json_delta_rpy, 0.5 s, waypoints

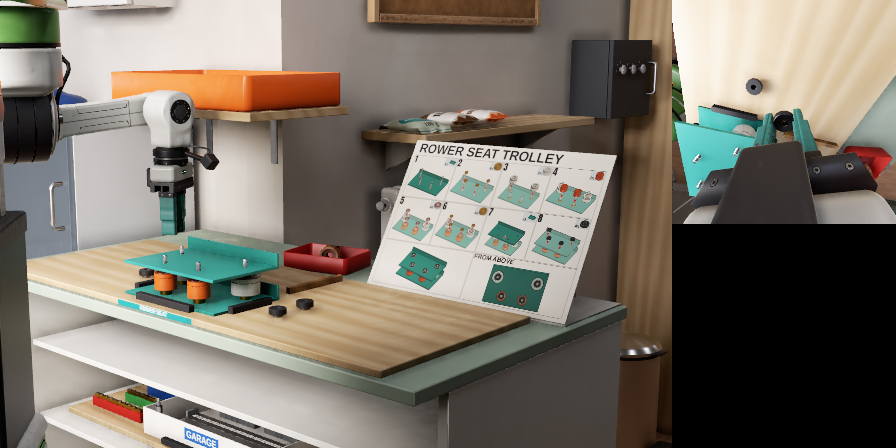R 866 -178 103, 0 0 -100, 94 -35 0, 27. Base. Camera -1092 -309 449, 98 -9 -17, -9 -100 0

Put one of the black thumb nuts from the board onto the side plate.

{"arm": {"position": {"x": -106.8, "y": -22.1, "z": 11.2}, "rotation": {"roll": 0.1, "pitch": 0.3, "yaw": 19.7}, "grip": 0.16}}
